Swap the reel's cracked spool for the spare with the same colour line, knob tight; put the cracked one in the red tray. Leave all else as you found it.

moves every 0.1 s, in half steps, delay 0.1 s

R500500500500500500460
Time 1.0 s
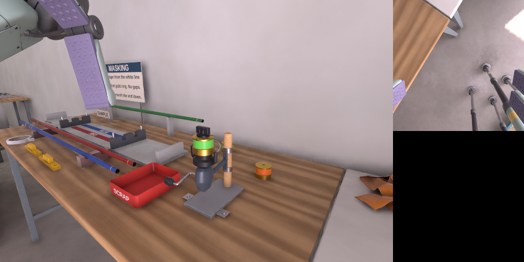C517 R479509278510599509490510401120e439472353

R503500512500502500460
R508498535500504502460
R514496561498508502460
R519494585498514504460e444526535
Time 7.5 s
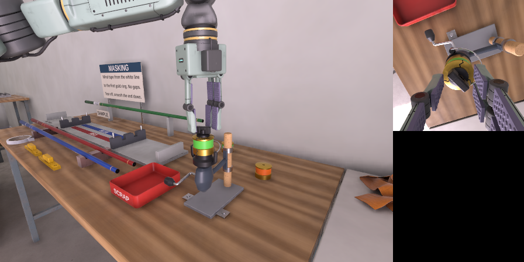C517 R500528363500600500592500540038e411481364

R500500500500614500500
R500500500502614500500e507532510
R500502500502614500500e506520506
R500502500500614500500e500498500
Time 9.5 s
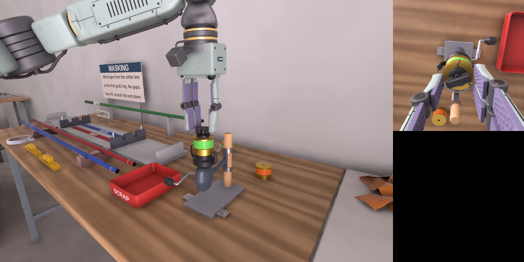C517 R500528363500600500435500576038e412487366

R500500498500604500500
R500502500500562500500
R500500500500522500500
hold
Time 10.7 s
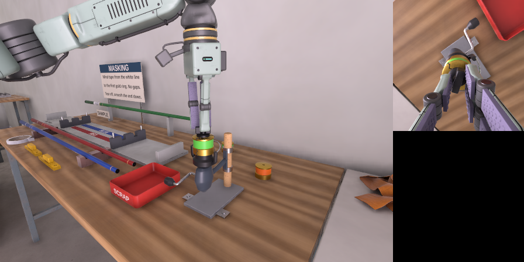C517 R500528363500600500469500595013e412489367

R500500500500396500500
R500500500500390500500e493468490
R500500500500390500500
R500500500500390500500
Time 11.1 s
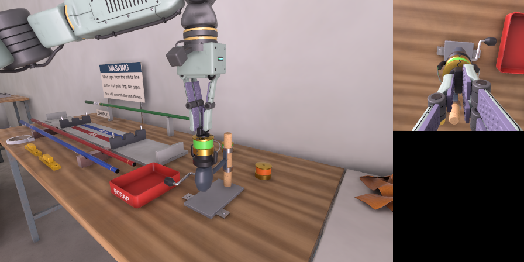C517 R500528363500600500413500549010e411484365

R500500500500388500500
R500500500500388500500e498488496
R500500502500386500500
R500500502500390500500e500498498
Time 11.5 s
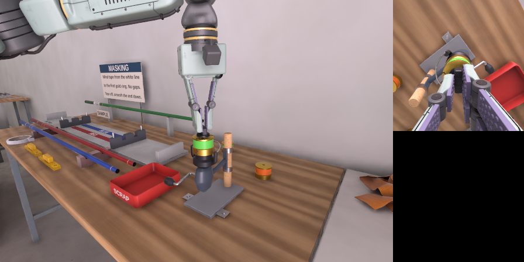C517 R500528363500600500405500468010e410479363

R500500502500388500500e500508502
R500500500500390500500
R500500500500388498500e498498500
R500500500500388498500e498502502
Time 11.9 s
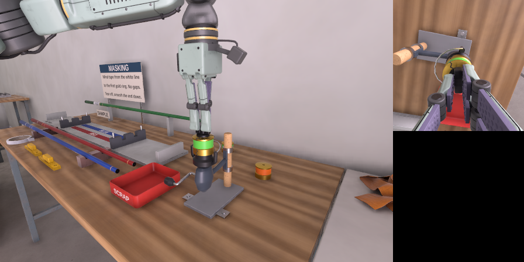C517 R500528363500600500461500408010e411478363

R500500502498390500500e500504502
R500500502500388500500e500502500
R500500500500388500500e498496498
R500500500500390500500e500502502
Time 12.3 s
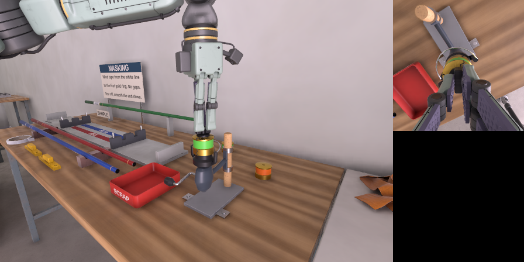C517 R500527363500600500543500410010e410479363

R500500500500388500500
R500500500500388500500e500504502
R500500500500388500500
R500500500500390500500e500506502
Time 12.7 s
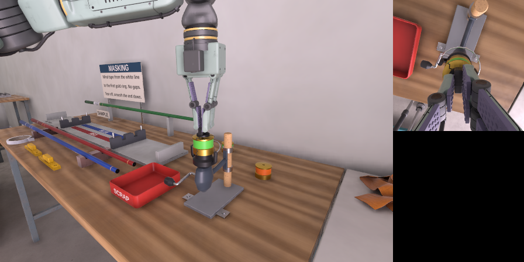C517 R500527363500600500596500472010e410478363

R500500500500388500500e500506502
R500500500500390500500e500502500
R500500500500390500500e498502500
R500500500500390500500
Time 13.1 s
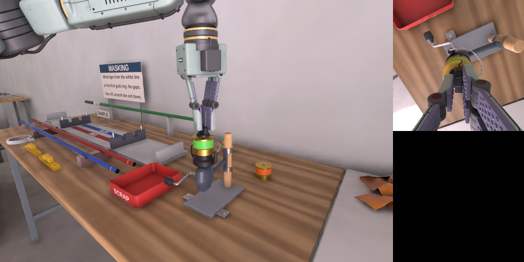C517 R500527363500600500585500553010e410479363

R500500500500398500500
R500500500500434500500
hold
hold
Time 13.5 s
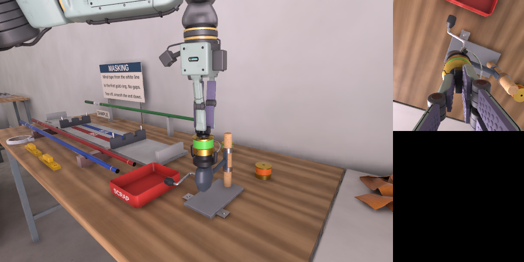C517 R500527363500600500530500595010e410475361

hold
R500500500500506500528
R500500500500516500500
R500500500500536500500
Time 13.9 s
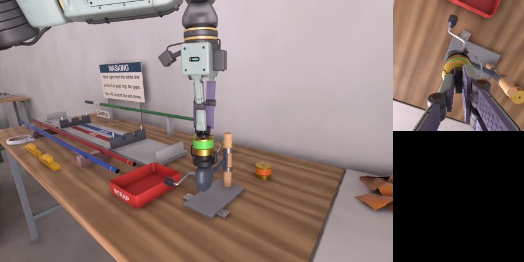C517 R500527363500600500531500595010e410475362

R500500500500556500500
R500500500500584500500e501530514
R500500500500604500500
R500500500500612500500
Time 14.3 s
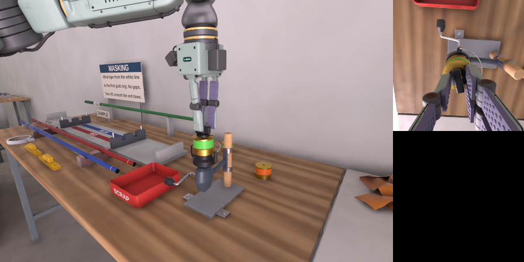C517 R500527363500600500575500566027e411481364

R500500500500612500500
R500502500500612500500
R500500500500612500500
R500500500500614500500
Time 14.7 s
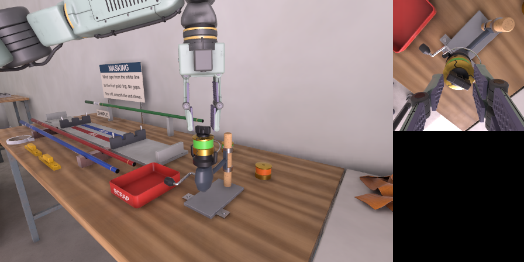C517 R500527363500600500600500498038e411485366

R500500500502614500500e502504500
R500502500502612500500
R500500500500612500500e502506502
R500500500500612500500e498492498
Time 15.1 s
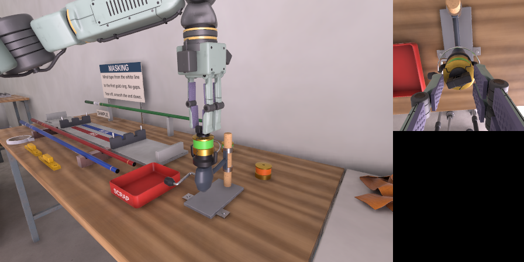C517 R500527363500600500554500416038e412488367

R500500500500612500500
R500500500500614500500e500500500
R500500500500614500500e498492498
R500500500502612500500
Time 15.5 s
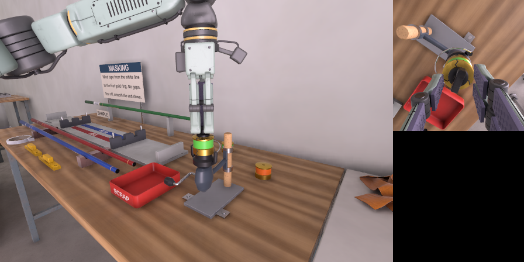C517 R500528363500600500483500402038e412488366

R500500500500614500500e500500500
R500500500500614500500e498492498
R500500500500614500500
R500500500500614500500e500500500
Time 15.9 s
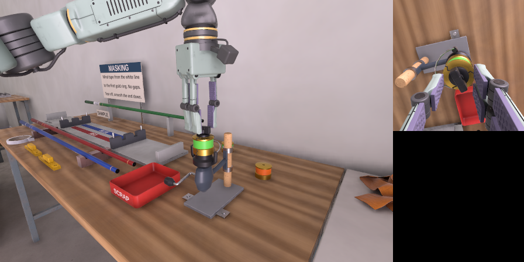C517 R500527363500600500409500459038e412488366

R500500500500612500500e498492498
R498500500502612500500
R500500500500614500500e500500500
R502502500500614500500e500494498
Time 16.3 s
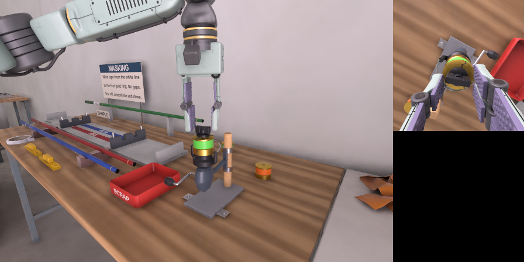C517 R500527363500600500405500531038e412488366

R500500500500614500500
R500500500500612500500
R500500500500604500500
R500500500502566500500
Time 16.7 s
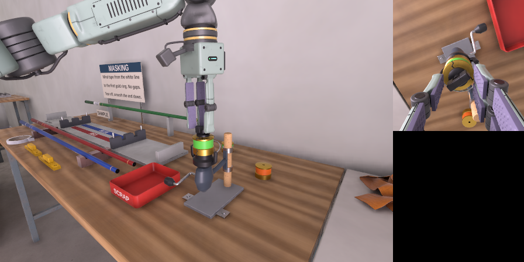C517 R500527363500600500472500596038e413491367

R500500500502522500500
hold
hold
R500500500500496500470
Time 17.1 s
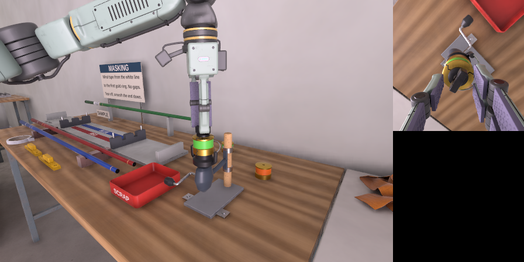C517 R500527363500600500491500600038e413491367

R500500500500494500500
R500500500500486500500
R500500500500476500500
R500500500500456500500
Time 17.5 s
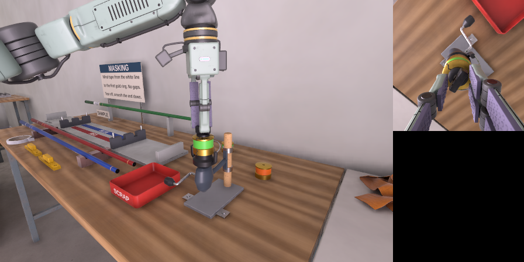C517 R500528363500600500483500598020e413491367

R500500500500434500500
R498500500498412500500
R500500500498398500500
R500500500500392500500
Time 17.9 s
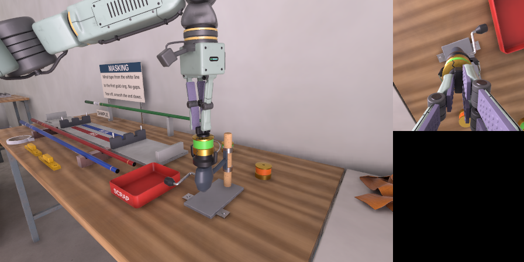C517 R500528363500600500441500581010e412488367

R500500500500390500500
R500500500500388500500
R500500500500390500500
R500500500500390500500
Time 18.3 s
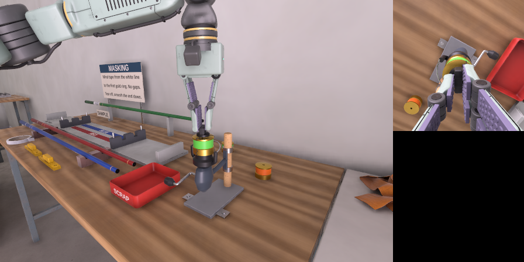C517 R500528363500600500401500511010e411483365

R500500500500390500500e496482494
R500500500500388500500e498494498
R500500500500388500500e498494498
R500500500498388500500e500502500
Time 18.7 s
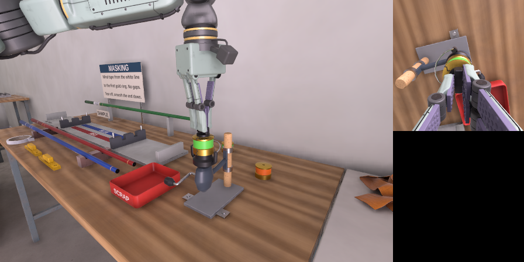C517 R500527363500600500426500433010e410479363

R500500500500388500500
R500500500500390500500e500506502
R500498500500390500500
R500500500500388500500e500506502
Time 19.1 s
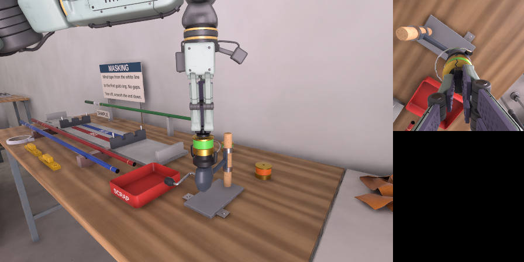C517 R500527363500600500501500400010e410479363

R500500500500388498500e498504502
R500500502500388500500e498494498
R500500502500390500500e500500500
R500500502500390500500
